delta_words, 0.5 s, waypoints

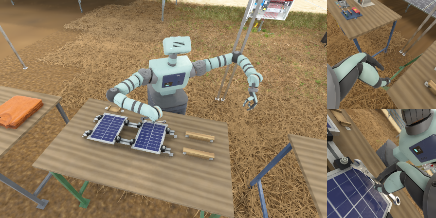R -45 867 769, -1 100 0, 1 1 100, 9, tips 13 28 104, 18 49 105, 3 49 105. L 603 776 831, -65 68 -35, -75 -47 46, 15, tips 13 -20 104, 13 -59 105, 5 -37 62. Base. Camera 966, 2 70 72, 100 -3 0

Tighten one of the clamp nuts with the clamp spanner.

R left 2 tipaway 0 close 9t501513496i499491497m500496498 L left 2 up 1 tipaway 0t500500500i500500500m500500500 B500500499
